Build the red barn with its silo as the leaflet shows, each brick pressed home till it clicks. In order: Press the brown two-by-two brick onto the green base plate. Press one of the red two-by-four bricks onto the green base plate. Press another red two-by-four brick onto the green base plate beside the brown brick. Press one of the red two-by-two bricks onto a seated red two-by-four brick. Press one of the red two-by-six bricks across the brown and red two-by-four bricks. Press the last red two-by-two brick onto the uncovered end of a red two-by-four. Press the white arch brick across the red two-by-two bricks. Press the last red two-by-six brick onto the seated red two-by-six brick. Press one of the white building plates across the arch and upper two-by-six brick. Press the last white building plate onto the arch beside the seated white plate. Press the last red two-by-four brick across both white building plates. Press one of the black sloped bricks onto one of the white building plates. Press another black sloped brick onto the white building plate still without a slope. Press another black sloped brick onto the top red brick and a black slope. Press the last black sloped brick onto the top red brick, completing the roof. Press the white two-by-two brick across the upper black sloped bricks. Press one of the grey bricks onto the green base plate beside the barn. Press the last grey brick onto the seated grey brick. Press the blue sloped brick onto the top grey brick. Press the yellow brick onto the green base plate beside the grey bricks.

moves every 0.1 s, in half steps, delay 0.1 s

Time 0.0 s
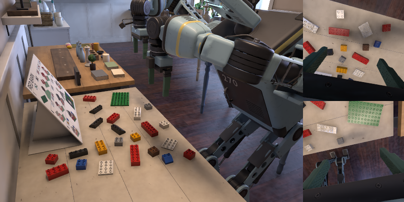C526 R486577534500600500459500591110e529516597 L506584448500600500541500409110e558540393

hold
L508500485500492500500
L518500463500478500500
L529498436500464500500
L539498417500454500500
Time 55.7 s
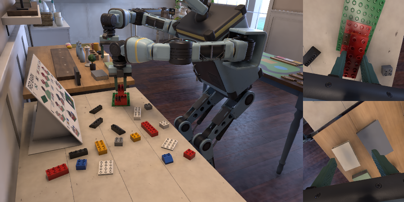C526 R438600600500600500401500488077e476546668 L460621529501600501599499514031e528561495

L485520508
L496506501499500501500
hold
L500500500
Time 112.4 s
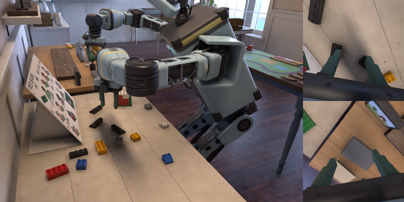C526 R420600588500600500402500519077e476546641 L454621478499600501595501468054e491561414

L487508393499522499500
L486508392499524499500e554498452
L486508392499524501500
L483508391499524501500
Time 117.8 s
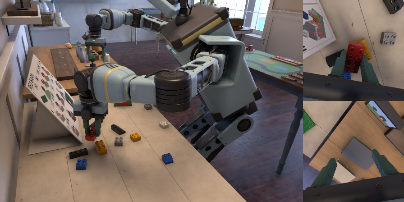C526 R420600588500600500402500519077e476546641 L448624435499600499599501487031e512562395

L520488606501442499500e457490530
L517488606501442499500e451486538
L514486606501442499500
L513486607501442499500
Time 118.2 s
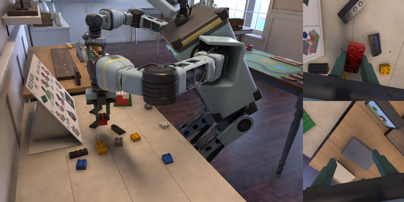C526 R420600588500600500402500519077e476546641 L452622458500600499596500529031e503560402

L513488607500442500500
L513486607500444500500
L514486606500444500500e448486568
L513486604500442500500e451484574
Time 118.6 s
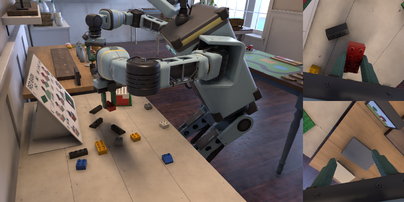C526 R420600588500600500402500519077e476546641 L455619481500600499575500566031e491559414

L513488604500442500500e453490580
L514488606500442500500e457490584
L514486606501442501500e463488587
L513486607501442501500e468486590
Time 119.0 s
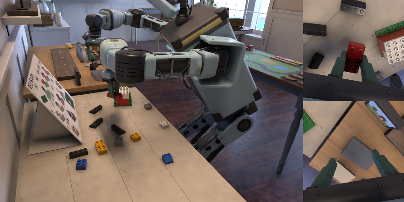C526 R420600588500600500402500519077e476546641 L458616504500600499541501591031e481557431

L513492604501444499500
L512498594501448499500
L509512570500462500500
L505524541500478500500
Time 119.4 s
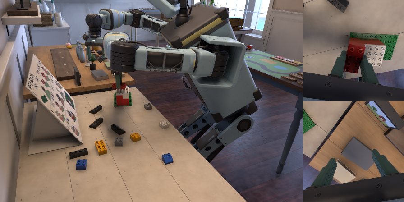C526 R420600588500600500402500519077e476546641 L460614526500600500502500600031e475555451

L502520517501490501500
hold
hold
hold
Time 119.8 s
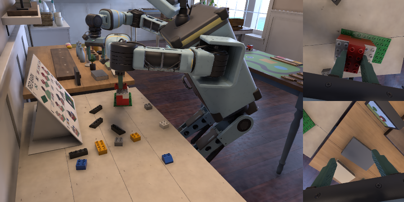C526 R420600588500600500402500519077e476546641 L461618531500600500491500600031e474557456

L507504505500498500500
L512510508500496500500
L511512506
L504510502
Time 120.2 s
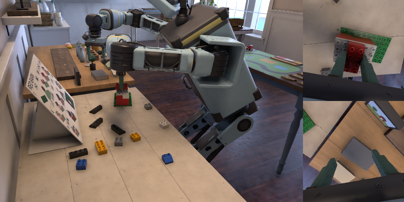C526 R420600588500600500402500519077e476546641 L462618532500600500490500599031e474557457

L500514500
L500518500
L500522500
L500532500
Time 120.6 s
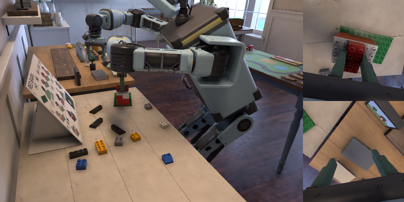C526 R420600588500600500402500519077e476546641 L463621532500600500489500599031e474558457

L500534500499500499500
L500534500
L500522500
L500508500
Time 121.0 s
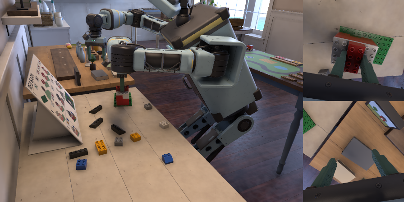C526 R421600588500600500402500519077e476546641 L463621532499600500489500599031e474559457

L500504500
hold
hold
hold
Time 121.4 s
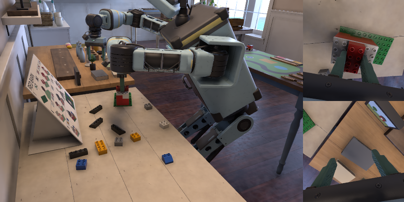C526 R420600588500600500402500519077e476546641 L463621532499600500489500599031e474559457

L500504500500500500515
hold
hold
hold
L500496500
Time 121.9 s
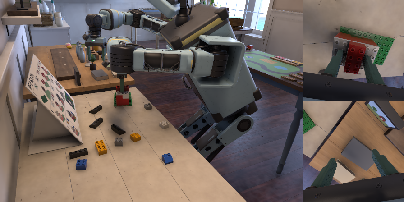C526 R420600588500600500402500519077e476546641 L463622532499600500489500599046e474559457

L500472497500498500500
L498444489500494500500
L494440463500482500500
L492454434501470499500
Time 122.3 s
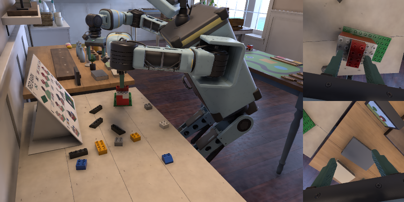C526 R420600588500600500402500519077e476546641 L462614530499600500486500599046e474556456

L488480409501458499500
L485502393499450499540
L483514389499448499500e534500403
L483516389500448500500e541500404
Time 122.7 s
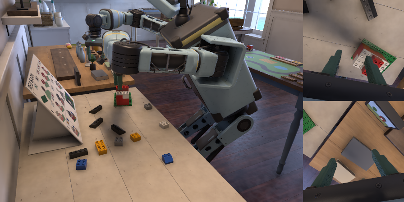C526 R420600588500600500402500519077e476546641 L460611510500600500455500589058e478553439

L485514387500448500500
L485514387500446500500
L485516387499446499500
L483514389499448499500
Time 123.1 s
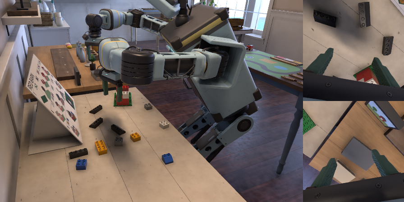C526 R420600588500600500402500519077e476546641 L457614486500600501423499564086e488554419

L483514389499448499500
L483514389500448500500e559506439
L483514389500448500500e558504445
Re500498500 L483514389499448501500e553506455
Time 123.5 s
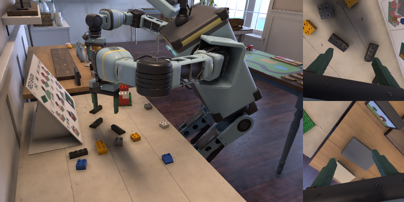C526 R420600588500600500402500519077e476546641 L453617462500600501405500530086e500557404

L481516388497446500500e547510463
L475512391500446500500e541506471
L467518398500446500500e526510482
L455512408499446501500
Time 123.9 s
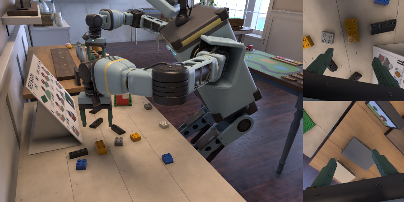C526 R420600588500600500402500519077e476547641 L449620438500600501400500490086e511558396

L448518433499454499500
L443516460500464500500
L450528480499476501500
L465534488499484501500
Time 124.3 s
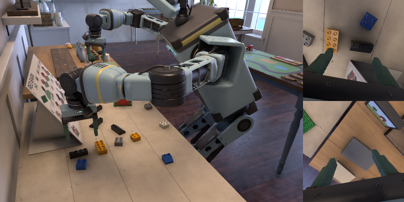C526 R420600588500600500402500519077e476546641 L438624425500600501409501459086e509560397

L483526496499492501500
hold
L500500500500500500500
L500500500
